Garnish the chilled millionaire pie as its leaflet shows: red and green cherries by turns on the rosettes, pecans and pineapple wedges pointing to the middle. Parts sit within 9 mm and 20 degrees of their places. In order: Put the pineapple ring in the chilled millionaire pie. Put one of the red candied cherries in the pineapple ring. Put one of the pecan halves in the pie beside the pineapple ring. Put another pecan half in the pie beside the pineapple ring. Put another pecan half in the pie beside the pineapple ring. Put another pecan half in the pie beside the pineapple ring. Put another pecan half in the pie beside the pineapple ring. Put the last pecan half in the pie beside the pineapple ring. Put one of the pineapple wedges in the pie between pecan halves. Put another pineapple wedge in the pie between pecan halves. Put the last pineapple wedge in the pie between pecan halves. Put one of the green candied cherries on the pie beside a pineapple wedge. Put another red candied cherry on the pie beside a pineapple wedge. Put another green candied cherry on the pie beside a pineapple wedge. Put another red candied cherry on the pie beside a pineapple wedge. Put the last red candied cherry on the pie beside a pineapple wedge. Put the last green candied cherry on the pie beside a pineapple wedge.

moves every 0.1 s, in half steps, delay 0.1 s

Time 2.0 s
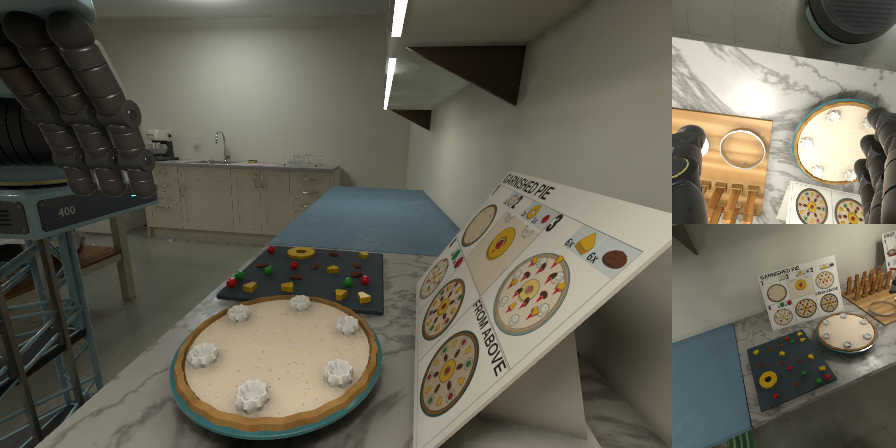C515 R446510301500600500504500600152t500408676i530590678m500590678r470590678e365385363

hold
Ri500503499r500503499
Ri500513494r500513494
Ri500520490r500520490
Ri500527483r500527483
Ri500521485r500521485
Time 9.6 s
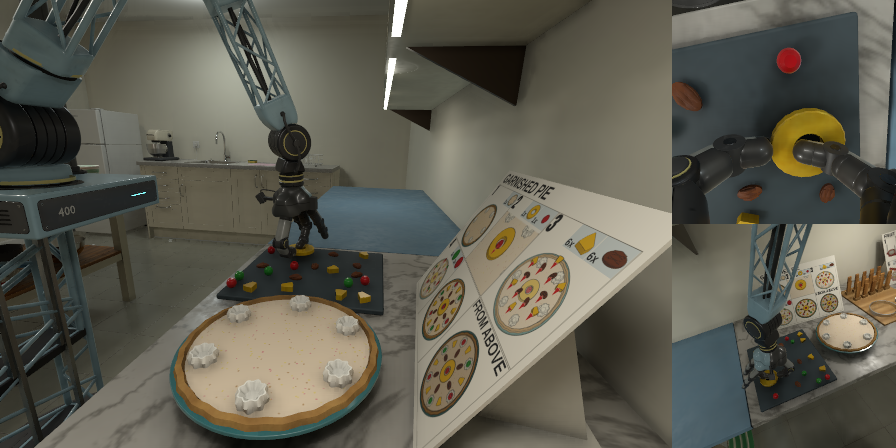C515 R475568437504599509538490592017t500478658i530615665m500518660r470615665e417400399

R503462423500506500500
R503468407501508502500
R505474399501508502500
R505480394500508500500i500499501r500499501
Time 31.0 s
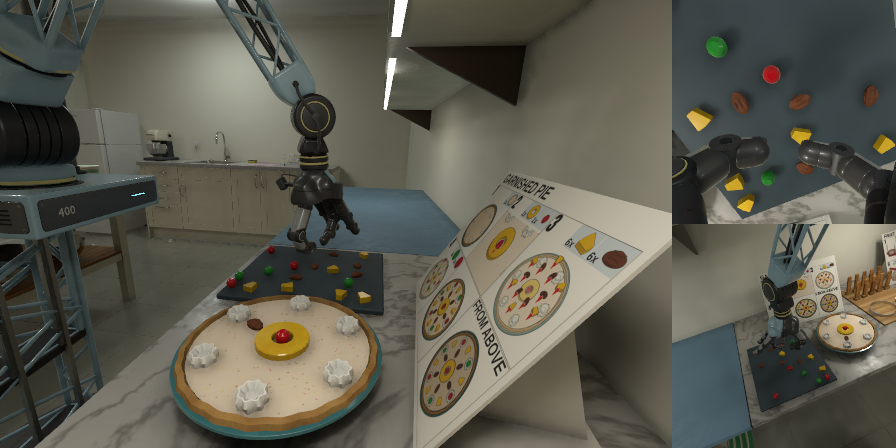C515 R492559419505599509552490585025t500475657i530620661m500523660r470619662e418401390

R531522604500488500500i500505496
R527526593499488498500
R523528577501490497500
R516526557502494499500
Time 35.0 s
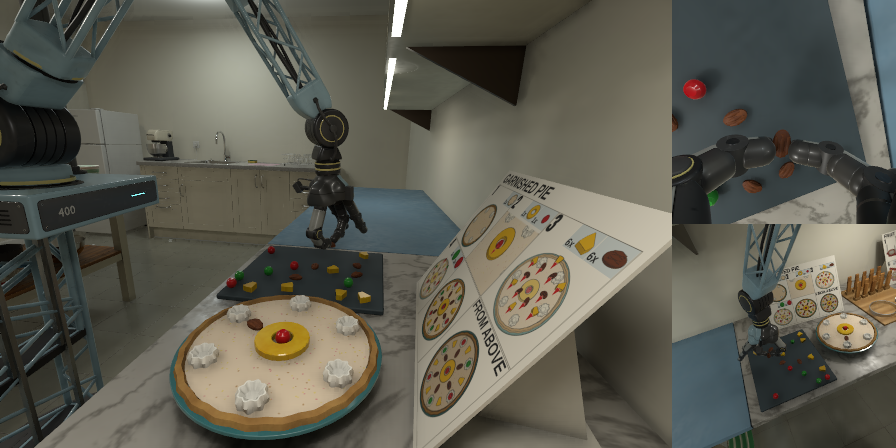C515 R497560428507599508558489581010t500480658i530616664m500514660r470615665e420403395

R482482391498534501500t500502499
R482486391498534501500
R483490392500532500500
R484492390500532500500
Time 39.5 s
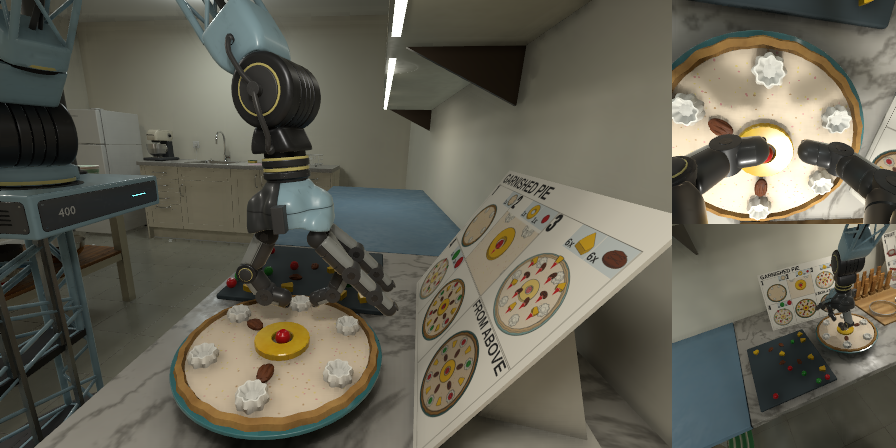C515 R490556354510599499599490493025t500474658i530624657m500523661r470622659e411400377

R535498602500494500500
R535500602500494500500
R533502603502494499500
R533504603502494499500
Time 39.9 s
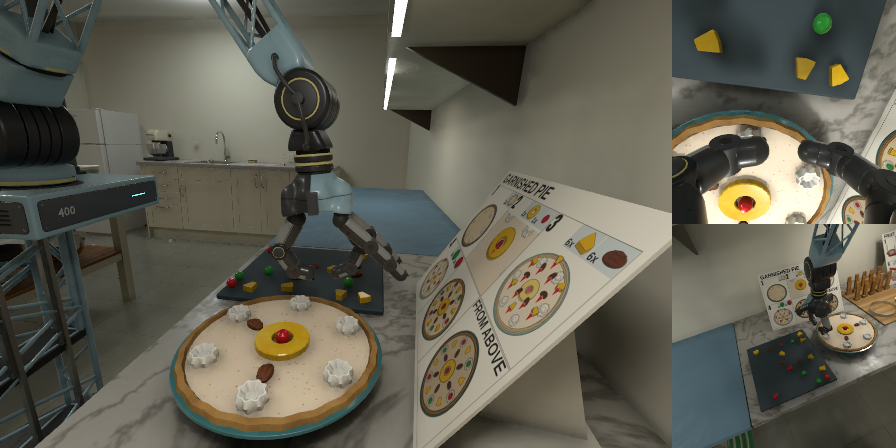C515 R498556376510599499599490497025t500474658i530624657m500523661r470625657e415400388

R533506603500494500500
R533508603500494500500
R533510603500494500500
R532514601502494499500
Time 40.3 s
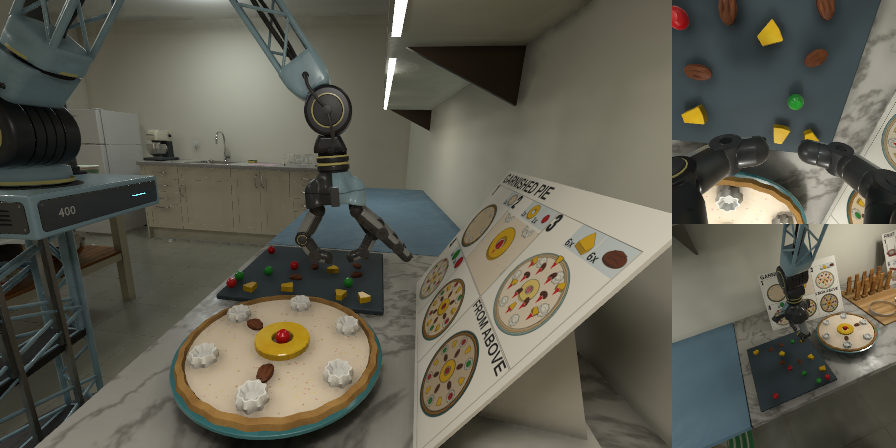C515 R505558397510599500599490501025t500474658i530624657m500523661r470625657e420403399

R532518601502494499500
R533522599500494500500
R529526589500494500500
R526526575
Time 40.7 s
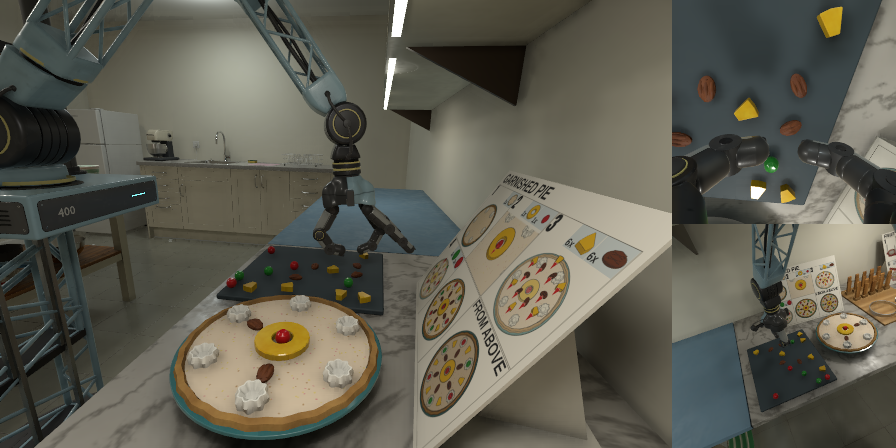C515 R511562418510600500599490506025t500474658i530624657m500523661r470625657e427408409

R518526552501496497500
R511522535
R505512518
hold
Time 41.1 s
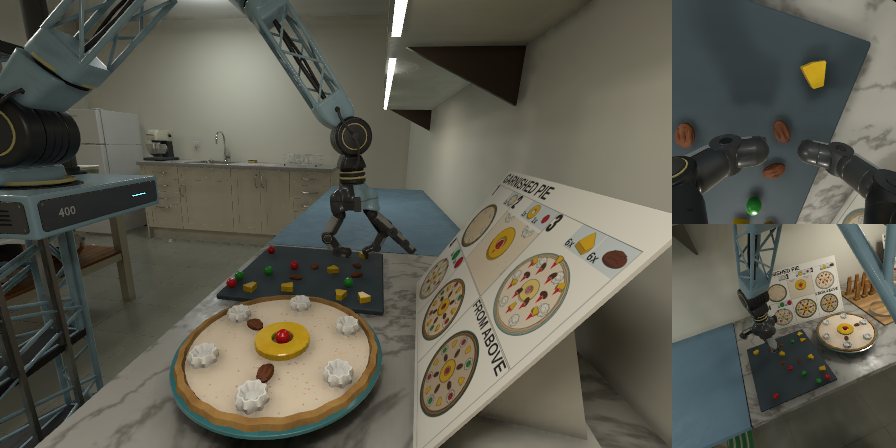C515 R514567427511599500599489508025t500474658i530624657m500523661r470625657e431412414

R499500498
hold
hold
R499504498500504500500
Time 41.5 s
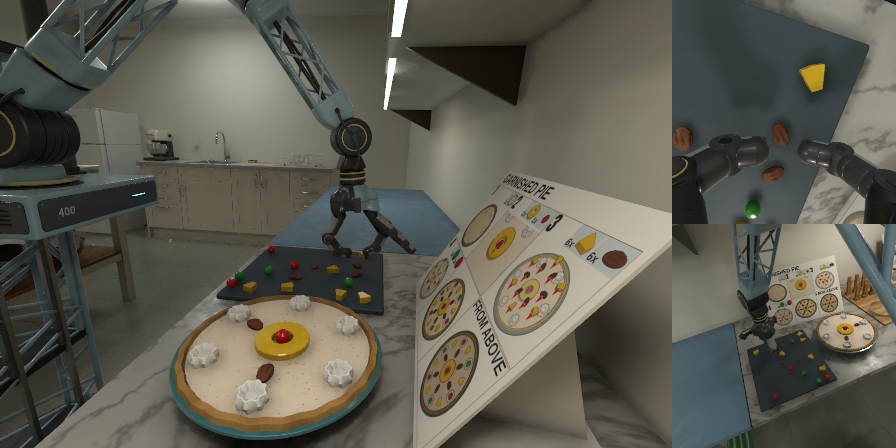C515 R514567427511599501599489508025t500474658i530624657m500523661r470625657e431412414

R499512498500508500500
R500520500
R500524500
R500522500
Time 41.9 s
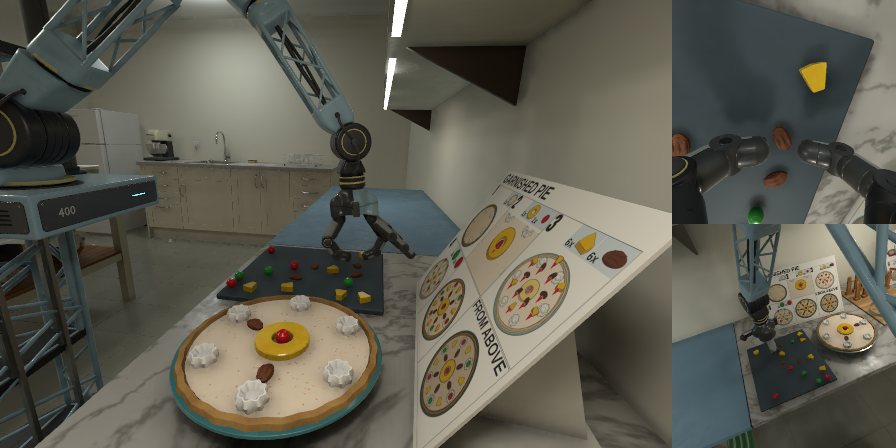C515 R514571426511599500599489504025t500474658i530624657m500523661r470625657e433414415

R500516500
R498508501
hold
hold
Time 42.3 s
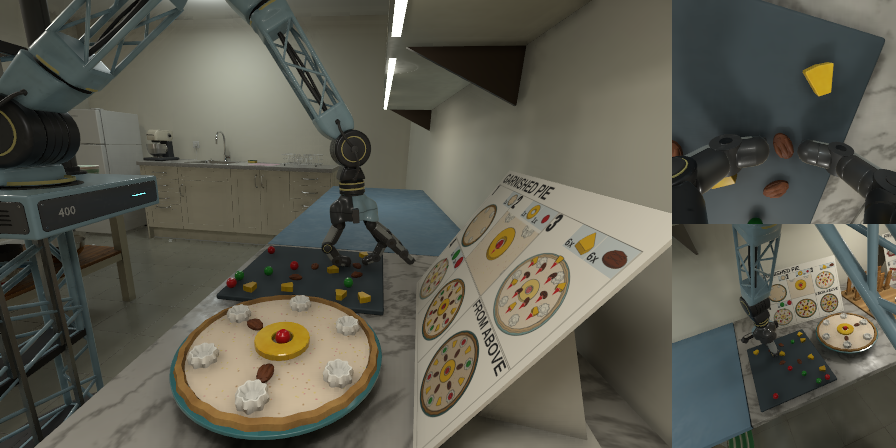C515 R514573426511599500599489504025t500474658i530624657m500523661r470625657e434415415

hold
Rt500504500m500496500
Rt500505500m500494500
Rt500505500
Rt500504500m500494500
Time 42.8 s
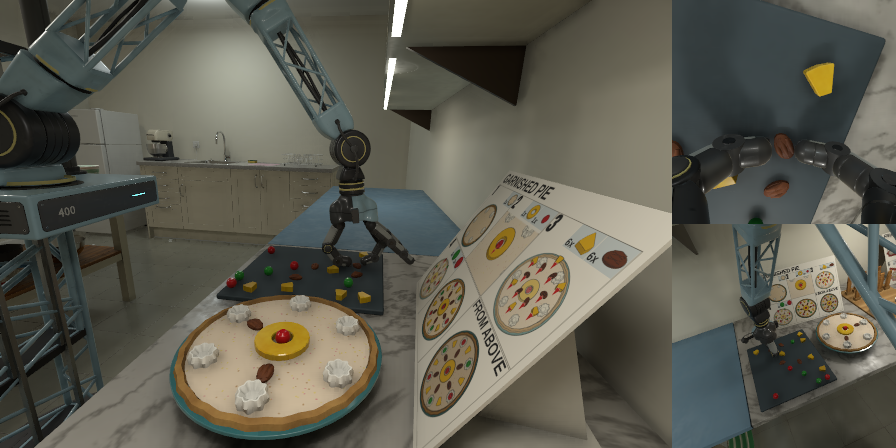C515 R514573427511599500599489504015t500479658i530624657m500517661r470625657e434415415

Rt500503500m500494500
Rt500503500m500494500
Rt500504499m500494499
Rt500501499i500499501m500497498r500499501
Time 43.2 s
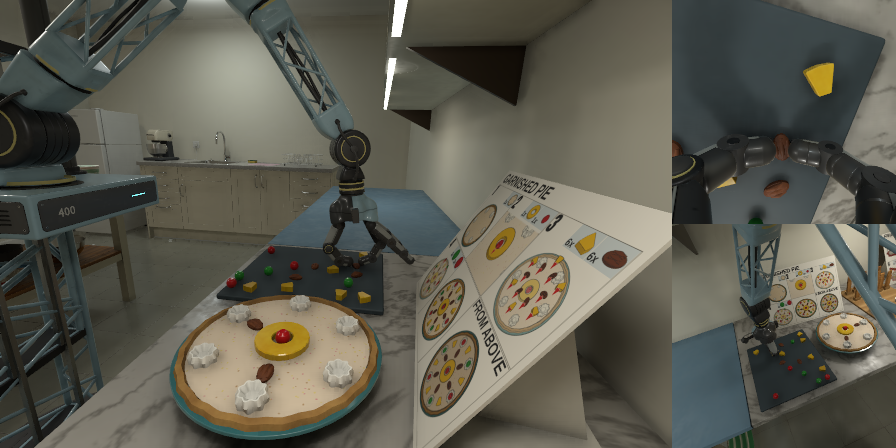C515 R514573427511599500599489504010t500481659i530624657m500514662r470625657e434415415

Ri500496503r500496503
Ri500496504r500495504
Ri500496504r500495504
Ri500495504r500495504
R500494500
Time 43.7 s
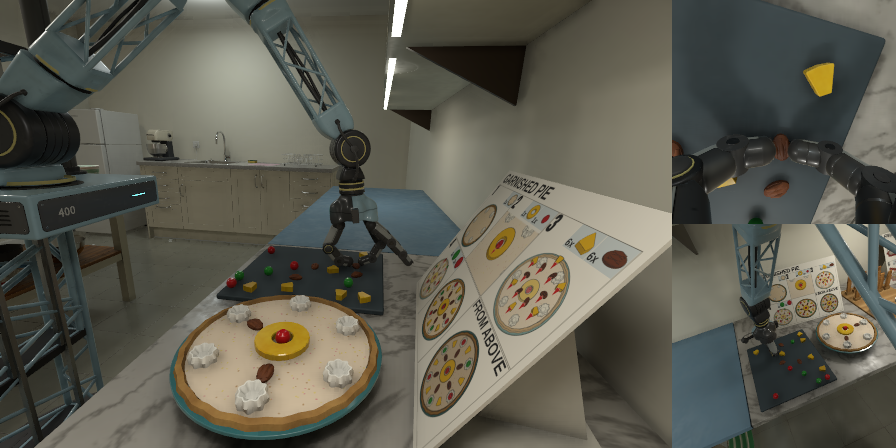C515 R514573427511599500599489504010t500480658i530620661m500514661r470619661e434415415

R500484500
R499470494500502500500t500501499i500499501
R495458487500504500500
R488450470500506500500
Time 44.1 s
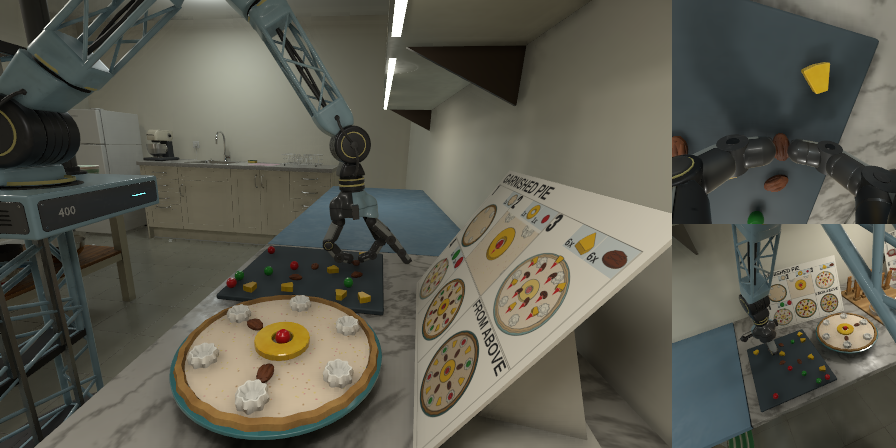C515 R514569426511599500599489503010t500480658i530617664m500513660r470616664e430411415

R478446448501508502500
R470450427501510502500
R467458413500512500500
R461470407500512500500
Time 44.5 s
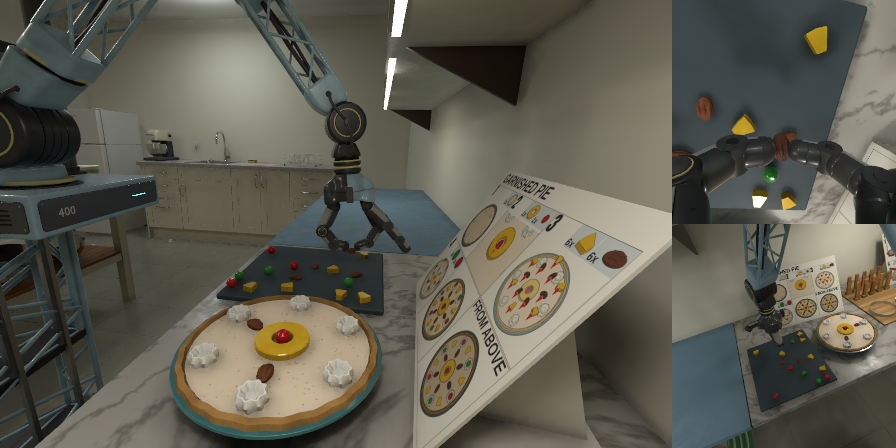C515 R509558414511599500599489497010t500480658i530616664m500513660r470616664e422403408

R460478405500512500500
R460486401499512503500
R460492401499512503500
R460498401500512500500
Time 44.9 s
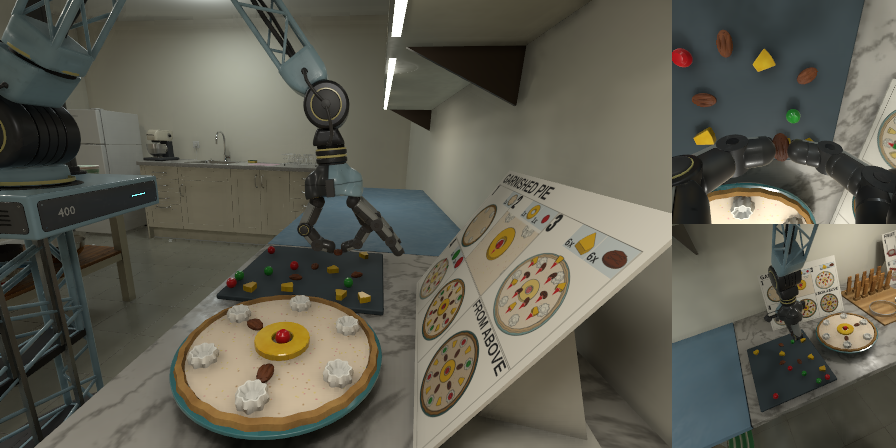C515 R501554393511599499599489488010t500480658i530616664m500513660r470616664e415399399

R460502401500512500500
R460506401498512501500
R461514402498512501500
R463520410500512500500
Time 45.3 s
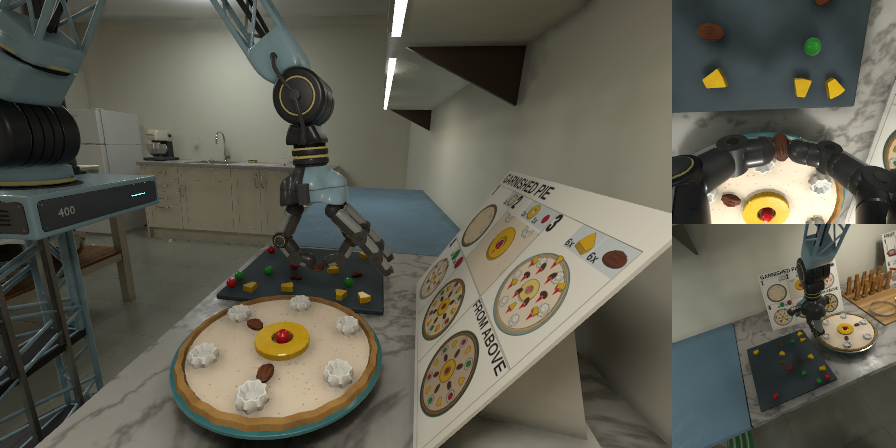C515 R491555370511599497597489478010t500480658i530616664m500513660r470616664e412397389

R468526422501510502500
R476526440498508501500
R484524459498506501500
R490518478
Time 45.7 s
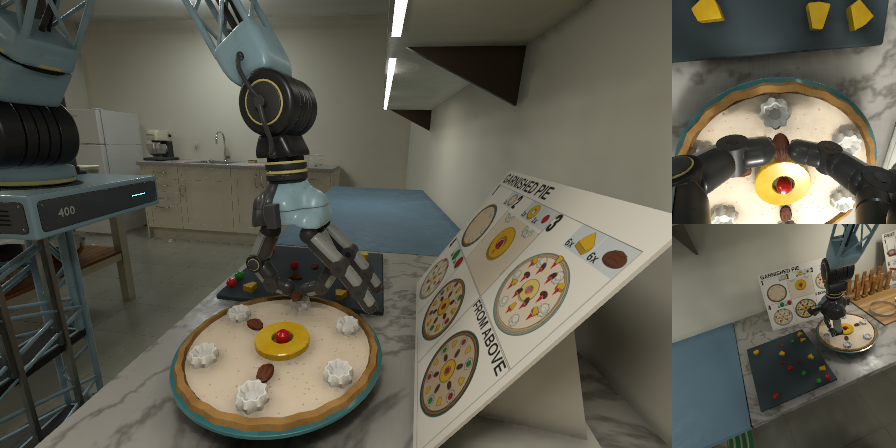C515 R486560357510599497596490473010t500480658i530616664m500513660r470616664e413400382

R496510489
hold
hold
hold
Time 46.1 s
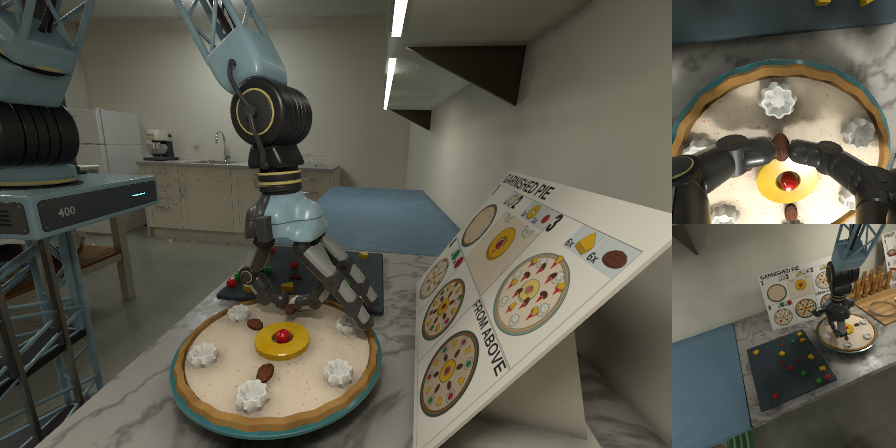C515 R485562355510599497595490472010t500480658i530616664m500513660r470616664e413400381

hold
R502504503
R506508506
R505512504
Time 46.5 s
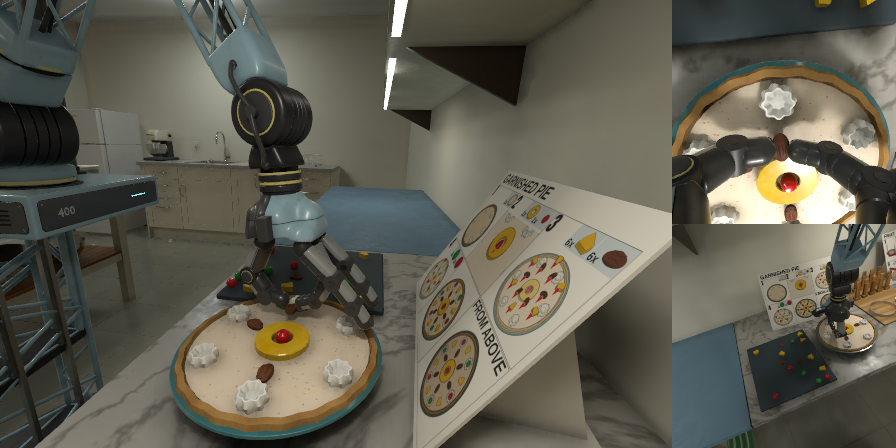C515 R486563356510599497595490472010t500480658i530616664m500513660r470616664e414401382

R501514502
R498514501
R500512500
hold
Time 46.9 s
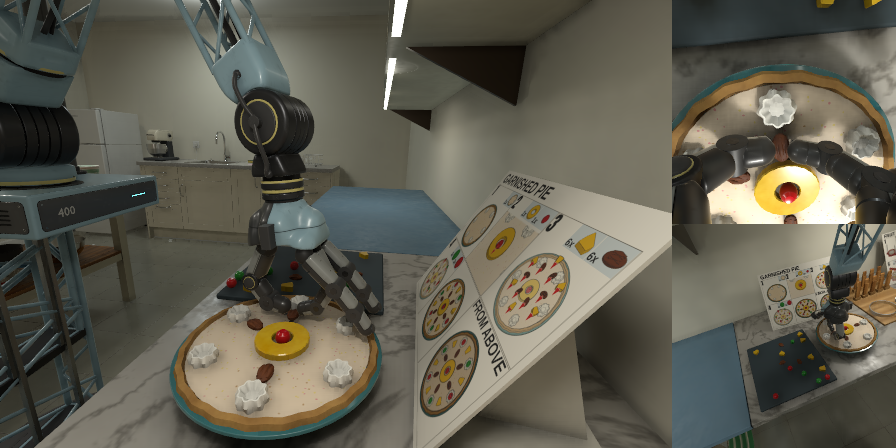C515 R486565356510599497595490472010t500480658i530616664m500513660r470616664e416402381

hold
hold
Rt500501500m500499500
R500498500t500500499m500499500
Rt500499500m500501500
